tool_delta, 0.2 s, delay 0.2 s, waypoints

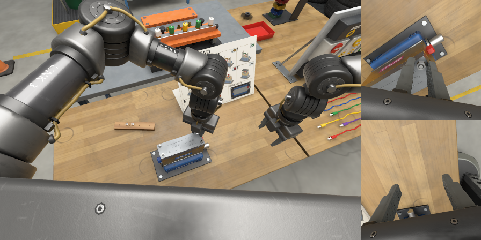R 327 572 265, -1 100 0, 35 1 -94, 68. L 66 578 280, 0 100 0, 90 0 -43, 21. Base. Head 3 60. Camera 757, 0 87 50, 100 0 0

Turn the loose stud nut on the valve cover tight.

R500500500500501500500 L500500501500500385500 B500500500 E497499
